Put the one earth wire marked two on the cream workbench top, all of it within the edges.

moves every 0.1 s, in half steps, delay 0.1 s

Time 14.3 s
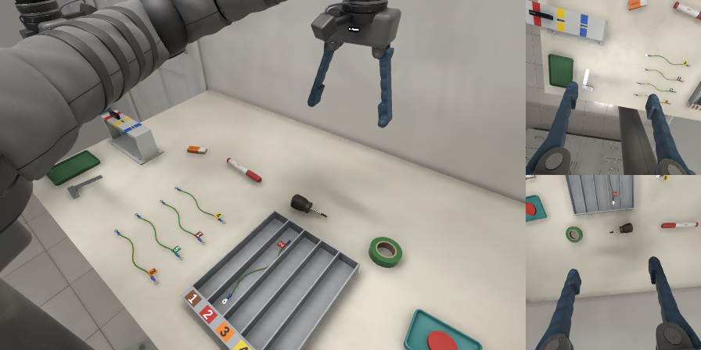C541 R538566367500600500421500561124e458525374 L400567393500600500579500439124e317498405

hold
Re496482501
Re487456501
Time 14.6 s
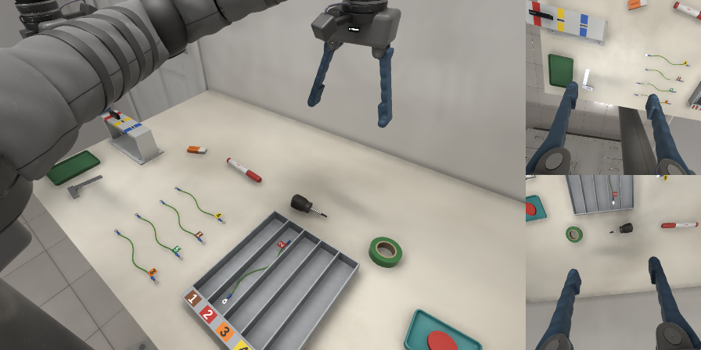C541 R538566367500600500421500562124e458525374 L400567393500600500579500439124e317498405

Re482428498
Re480412496
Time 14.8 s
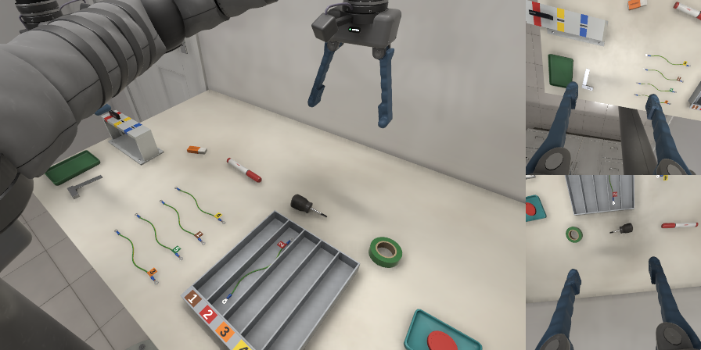C541 R538566367500600500421500561124e457520374 L400567393500600500579500439124e317498405

Re482404490
Re485400485
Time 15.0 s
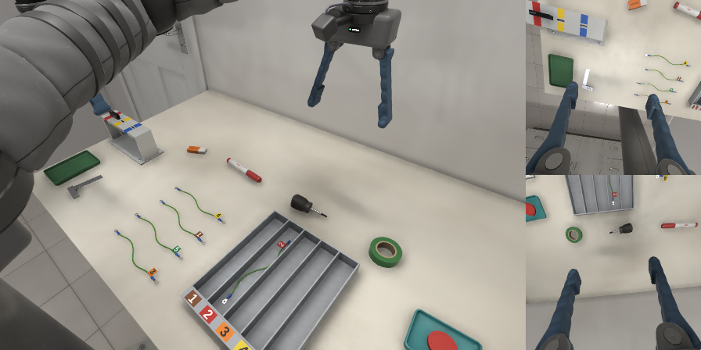C541 R538566366499600500421499562124e456512374 L400567393500600500579500439124e317498405

Re490398478
R500498500e495398473
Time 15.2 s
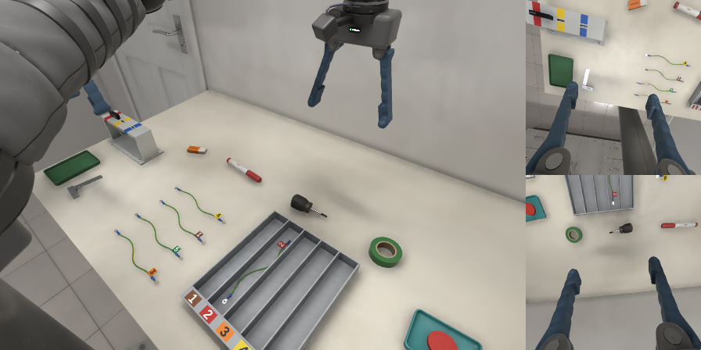C541 R538566366499600500421499562124e455503372 L400567393500600500579500439124e317498405

R496502497500496498460e496404469
R488512489500484498460e492422472
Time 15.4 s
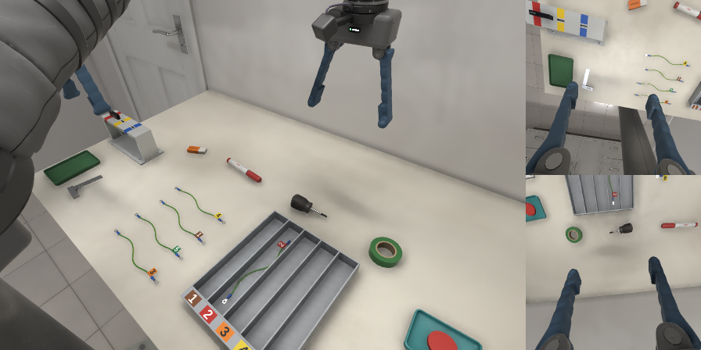C541 R538566366500600500421499561124e455495370 L400567393500600500579500439124e317498405

R474528476500468500460e481448482
R459546463498454500500e471472492
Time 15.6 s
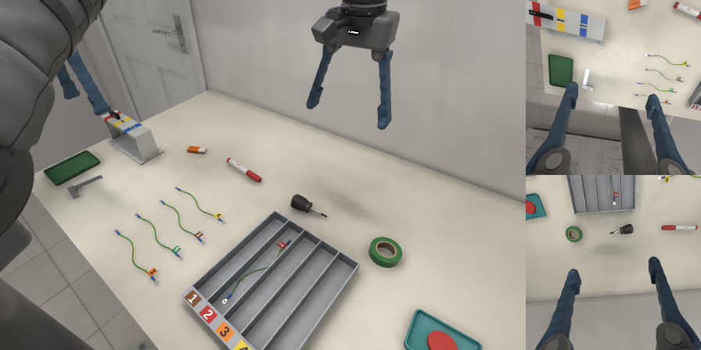C541 R536567365500600501417500555124e453490368 L400567393500600500579500439124e317498405

R445562452498444500500e466484497
R436574444498436500500
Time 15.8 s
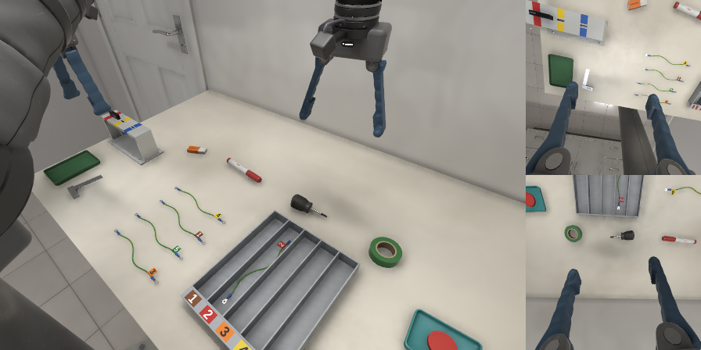C541 R532572361500600500409500542124e451488367 L400567393500600500579500439124e317498405

R433578439500430500500
R433582439500426500460
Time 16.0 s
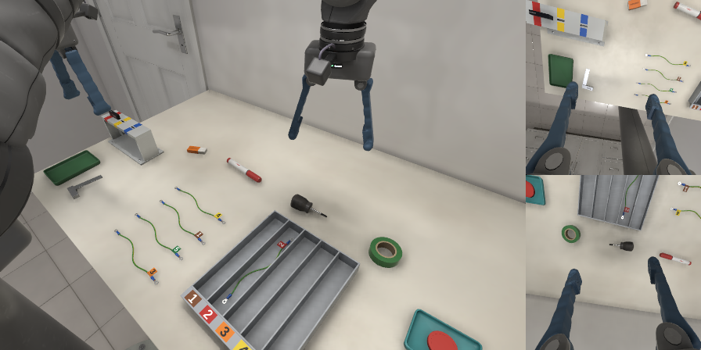C541 R526579356500600500403500523100e448487367 L400567393500600500579500439124e317498405

R435584440500422500460
R436586442498420500460
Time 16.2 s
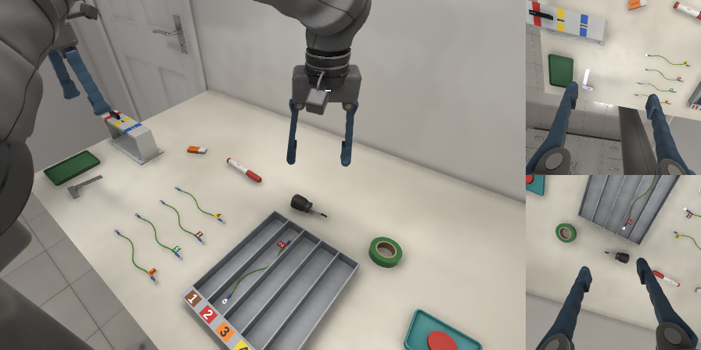C541 R521586351500600501400500501084e446486367 L400567393500600500579500439124e317498405

R438586444498420500460
R443586447498424500460
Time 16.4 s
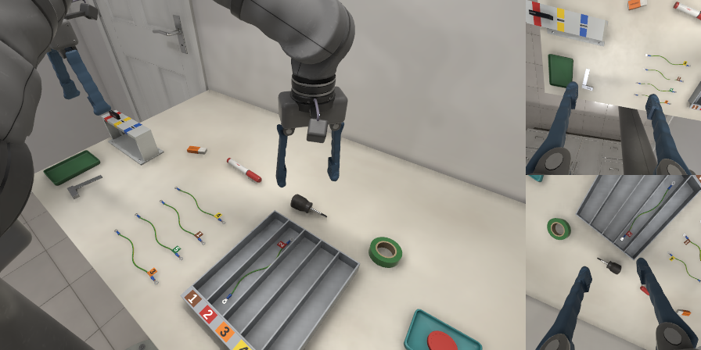C541 R516593347500600501402500478075e446486367 L400567393500600500579500439124e317498405

R450584453498426500460
R461578463498432502467
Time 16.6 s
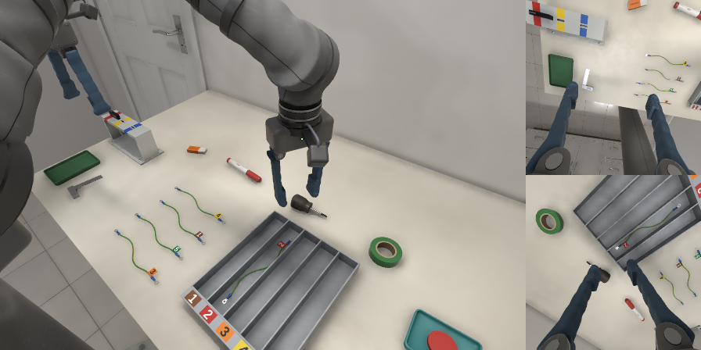C541 R511600343500600500409501458044e447487367 L400567393500600500579500439124e317498405

R469570473498436502500
R479558481500444500500
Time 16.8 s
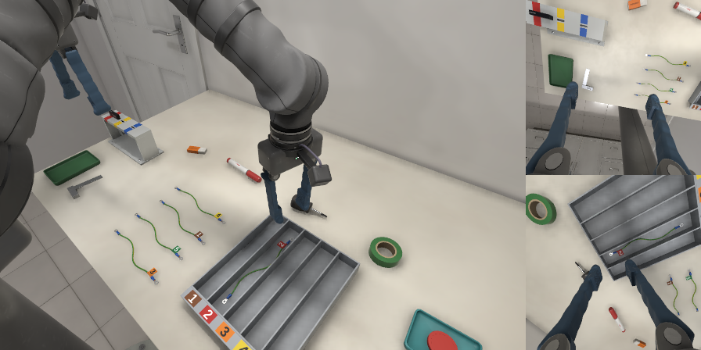C541 R508607340500600500419500441044e449489368 L400567393500600500579500439124e317498405

R488546489500454500500
R495528495500472500500
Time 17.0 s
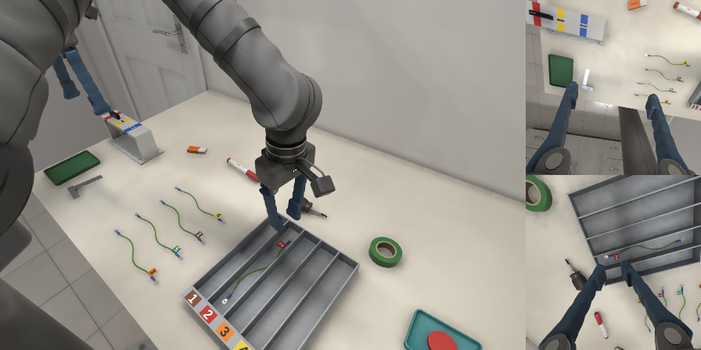C541 R507611339500600500429500430016e451491368 L400567393500600500579500439124e317498405

hold
hold
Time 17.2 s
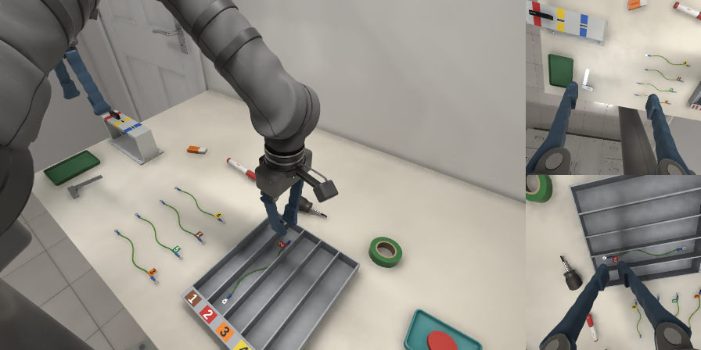C541 R507613339500600500433500426016e452492369 L400567393500600500579500439124e317498405

hold
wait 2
R496514499495500493500
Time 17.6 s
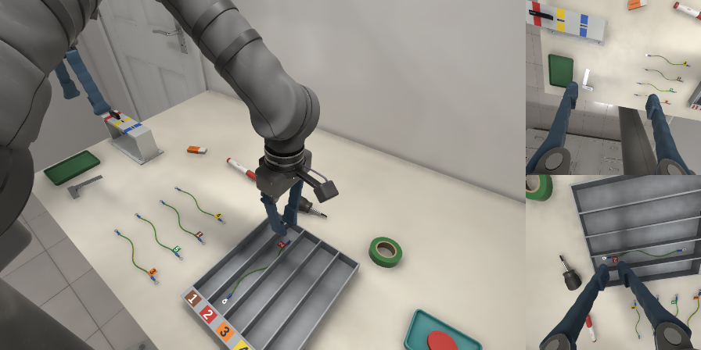C541 R507613339500600500433500426016e452492369 L400567393500600500579500439124e317498405

R494530499489500485500
R490542498484498480500
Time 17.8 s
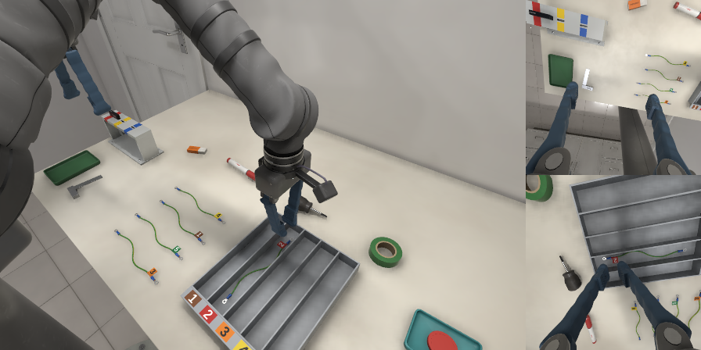C541 R506614338503600497433500426016e449495370 L400567393500600500579500439124e317498405

R492546498482500480500e425568525
R496544499484500480500e429564518
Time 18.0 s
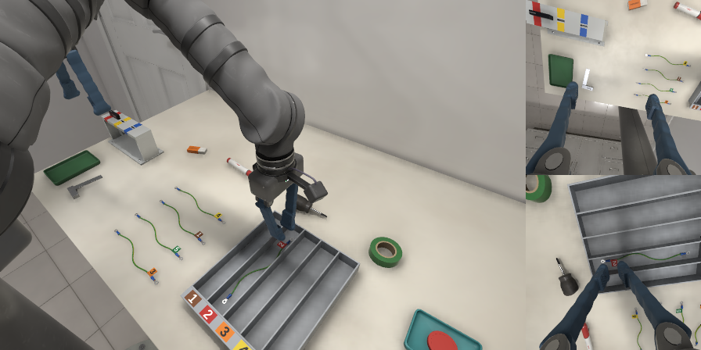C541 R506618338509599492433500425016e442500373 L400567393500600500579500439124e317498405

R498542502484500480500e442550513
R500536502489500485500e466532507
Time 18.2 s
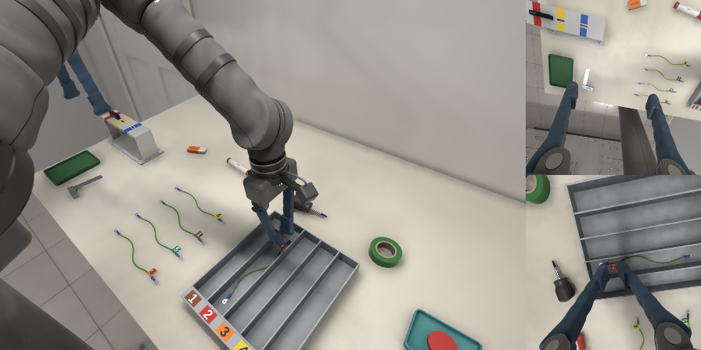C541 R505622338514598487433500426016e437505374 L400567393500600500579500439124e317498405

R500532502e493516503
R500526498e505512503
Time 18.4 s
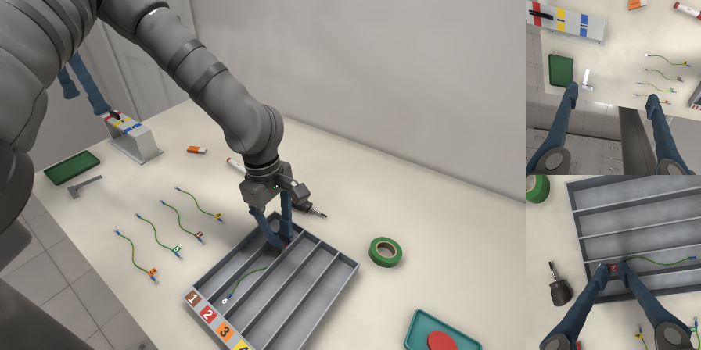C541 R505625338517597485433500426016e436507374 L400567393500600500579500439124e317498405

R500522500e507512504
R500516500e504510503
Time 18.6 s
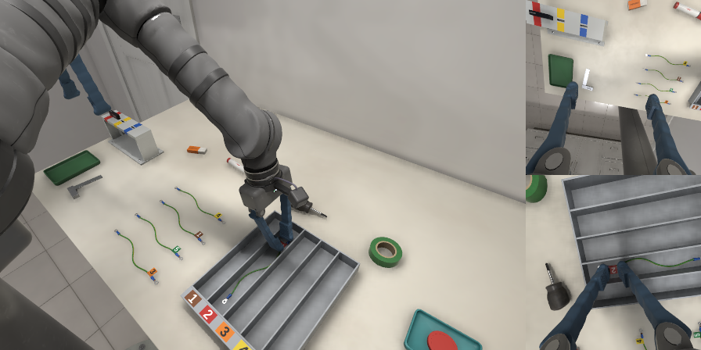C541 R505627338517597484433500426016e437508375 L400567393500600500579500439124e317498405

R500512502e504508503
R502506498
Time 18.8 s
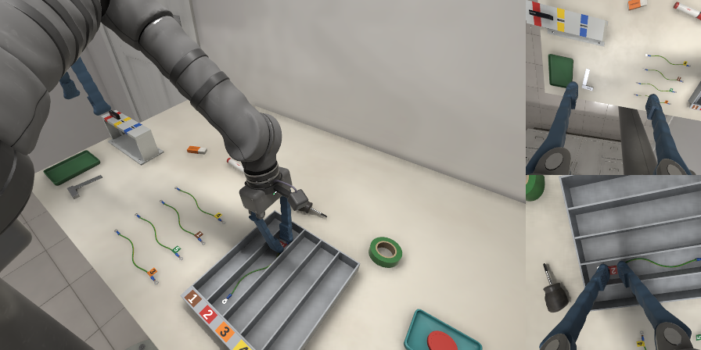C541 R505628338518597485433500426016e437509375 L400567393500600500579500439124e317498405

R503504496
R506504493
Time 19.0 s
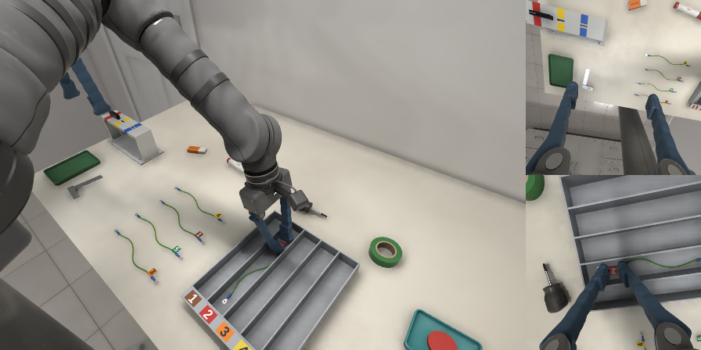C541 R506628338518597485433500426016e437509375 L400567393500600500579500439124e317498405

R507504493
hold
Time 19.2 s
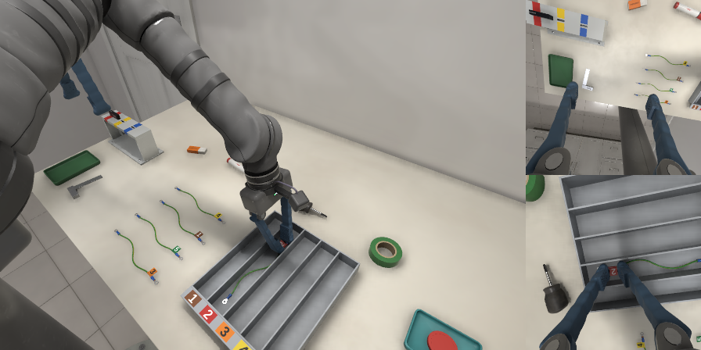C541 R506628338518597485433501426016e438509375 L400567393500600500579500439124e317498405

hold
hold
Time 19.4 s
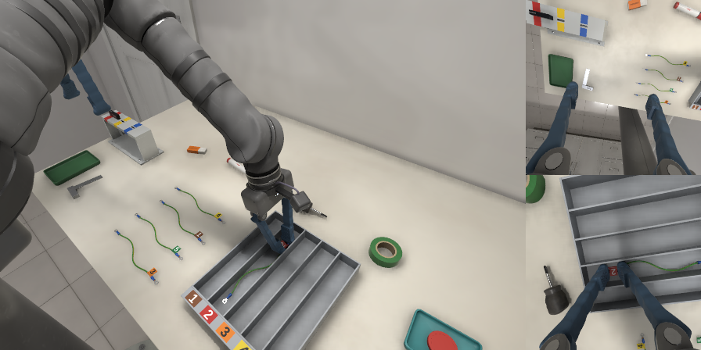C541 R506628338518597485433501426016e438509375 L400567393500600500579500439124e317498405

hold
hold
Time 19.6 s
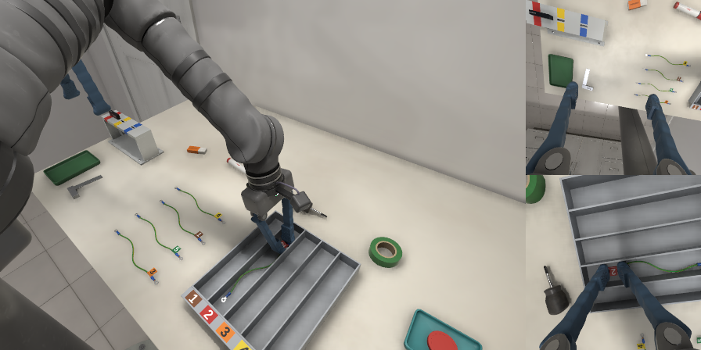C541 R506628338518597485433501426016e438509375 L400567393500600500579500439124e317498405

R500504498500500500494
hold
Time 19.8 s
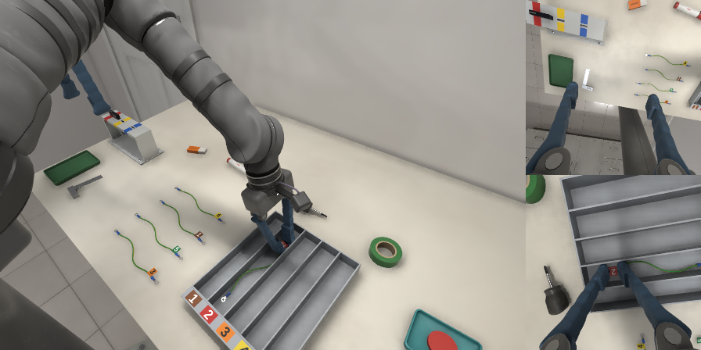C541 R506628338518597485433501426016e438509375 L400567393500600500579500439124e317498405

hold
hold
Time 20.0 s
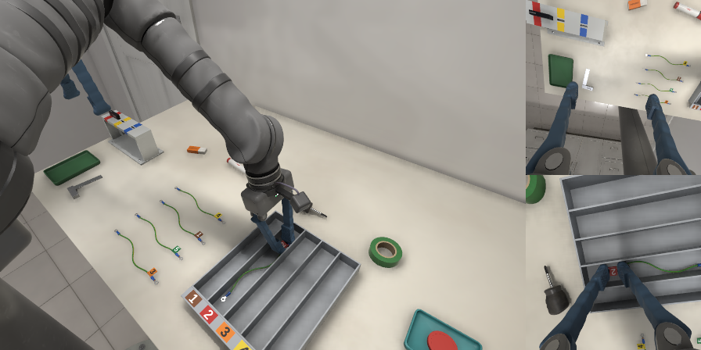C541 R506628338518597485433501426013e438509375 L400567393500600500579500439124e317498405

R500504498
hold
R500504498498500502496
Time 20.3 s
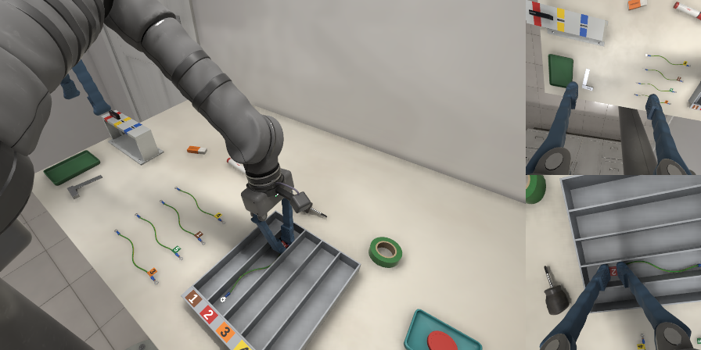C541 R506628338518597485433501426013e438509375 L400567393500600500579500439124e317498405

hold
hold
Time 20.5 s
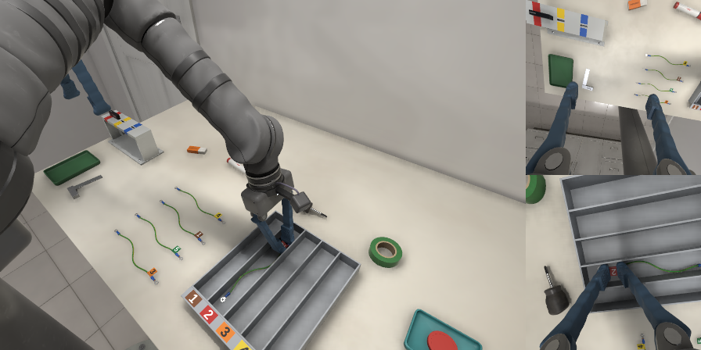C541 R506628338518597485433501426013e438509375 L400567393500600500579500439124e317498405

R500504498500500500500
hold
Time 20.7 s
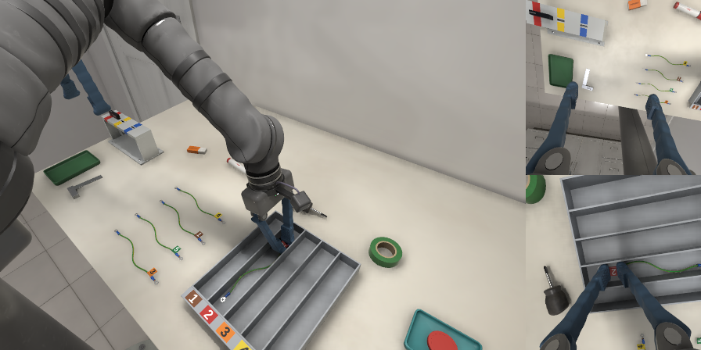C541 R506628338518597485433500425012e438509375 L400567393500600500579500439124e317498405

hold
hold
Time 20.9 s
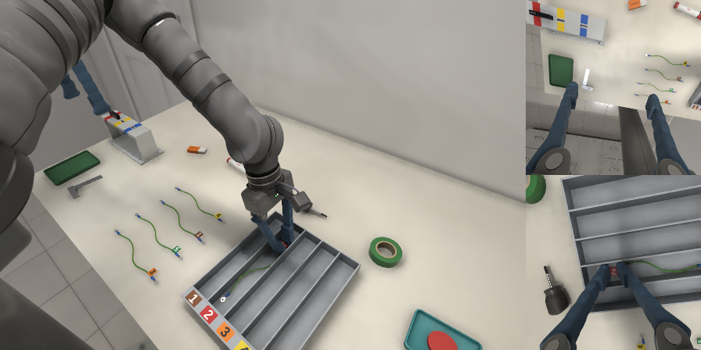C541 R506628338518597485433501425012e438509375 L400567393500600500579500439124e317498405

hold
Re519486498
Re540464492
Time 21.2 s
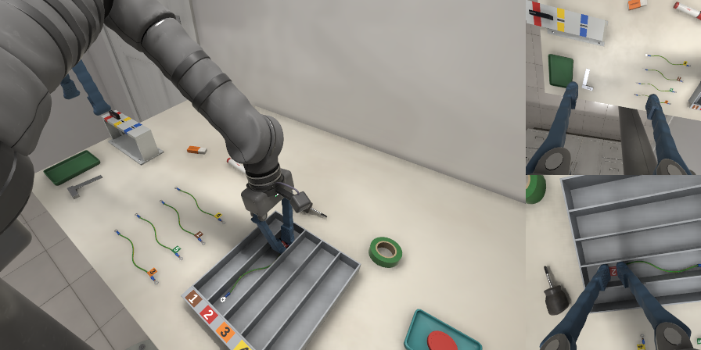C541 R506628338518597485433501425012e438509375 L400567393500600500579500439124e317498405

Re562444486
Re573438480
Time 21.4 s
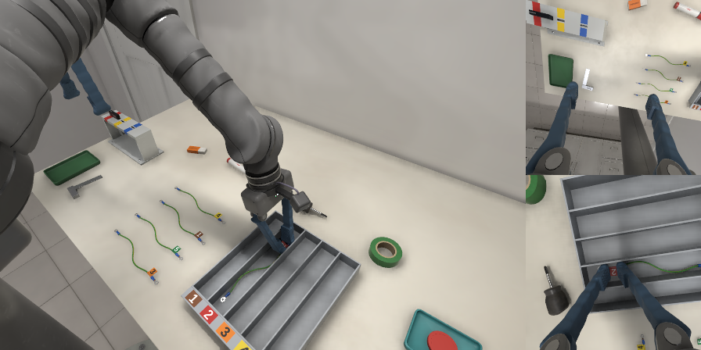C541 R507628337518597485433501425012e442505374 L400567393500600500579500439124e317498405

R498496500e562438478
R495480503e535442479
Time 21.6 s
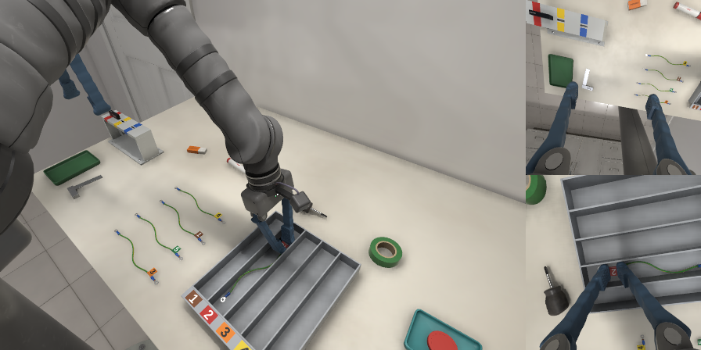C541 R507628337518597484433501426012e448500372 L400567393500600500579500439124e317498405

R495452505e507436477
R495422505e481424472
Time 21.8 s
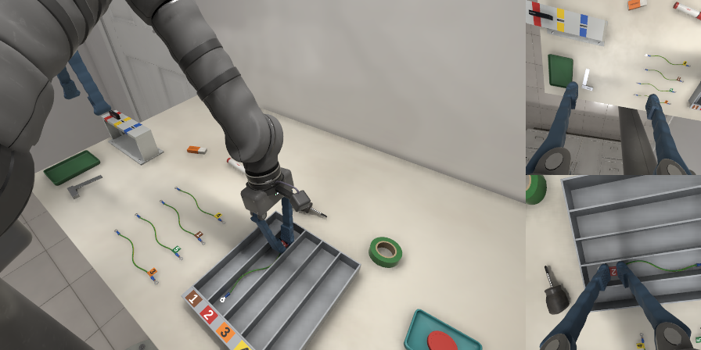C541 R506625338518597485433501425012e449495370 L400567393500600500579500439124e317498405

R498398508
R503382517
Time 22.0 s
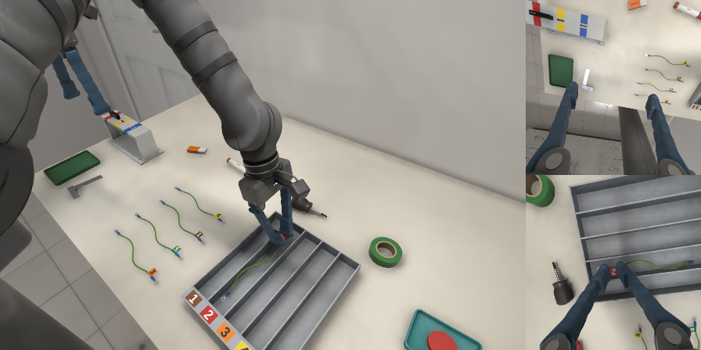C541 R506617338518597485434501425012e447488368 L400567393500600500579500439124e317498405

R509394545500502500500
R516426581498506502500e434488494
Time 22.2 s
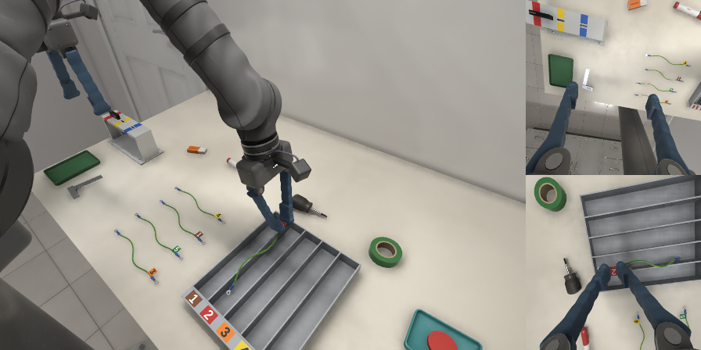C541 R506607341518597486433501425012e440482365 L400567393500600500579500439124e317498405

R521462615498510502500e464510505
R525484634498512500500e487526514
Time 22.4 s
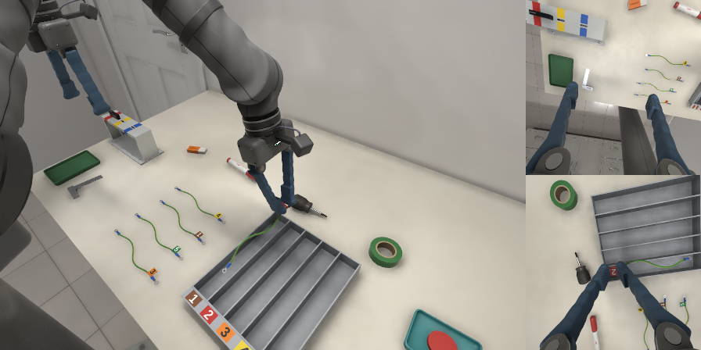C541 R508603350517597484432500427012e436482365 L400567393500600500579500439124e317498405

R528494641500512500500e496540520
R528498641500512500500e501554527
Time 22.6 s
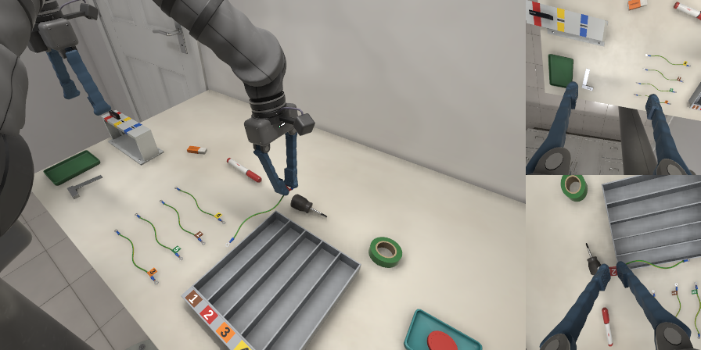C541 R510602361517597483429500430012e435485367 L400567393500600500579500439124e317498405

R526506640502512500500e508564528
R527514638502510498500e519568528
